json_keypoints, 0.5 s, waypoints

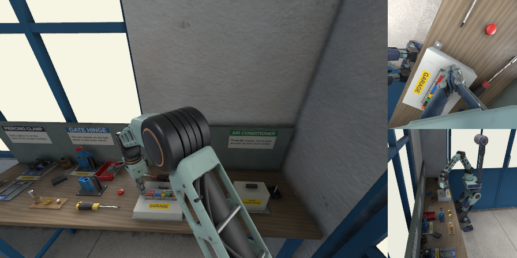R 453 367 955, 0 0 -100, 74 67 0, 0. Base. Camera 11 133 1505, 89 -2 -47, -2 -100 0
{"arm": {"points": [452.8, 368.1, 1074.5, 445.8, 360.7, 954.6, 460.6, 374.2, 954.5]}, "base": [0.0, 0.0, 0.000]}

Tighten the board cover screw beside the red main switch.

{"arm": {"points": [452.7, 368.2, 1073.6, 456.8, 358.3, 953.6, 449.7, 377.0, 953.5]}, "base": [-0.1, -0.1, 0.000]}
